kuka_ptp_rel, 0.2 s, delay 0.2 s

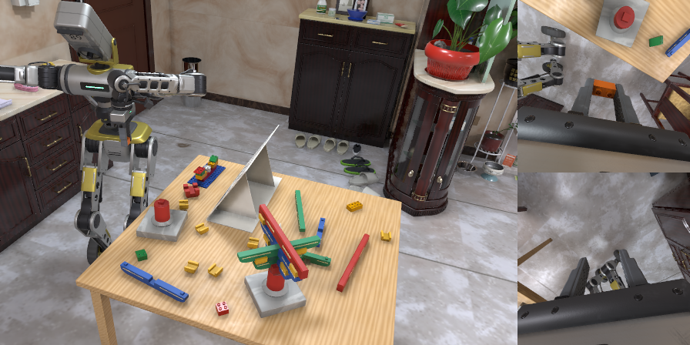R joints 109 68 -88 82 -85 110 53, 440 -439 321, 0 0 -100, -61 -79 0, 48. L joints 118 50 -98 97 109 -101 -41, 439 241 337, 0 0 -100, 100 3 0, 31. Torso joints 373. Base. Camera 1655 742 1011, -85 -3 -52, -8 99 7

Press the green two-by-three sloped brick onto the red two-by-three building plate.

R: PTP_REL {A1 0.02, A2 0.04, A3 0.02, A4 -0.02, A5 -0.03, A6 0.06, A7 -0.07}
L: PTP_REL {A1 -0.08, A2 -0.11, A3 0.00, A4 -0.17, A5 -0.03, A6 0.04, A7 -0.07}
L: GRIP(20.9)
SET_base({forward 1.6, left -0.5, turn_left 0.21})
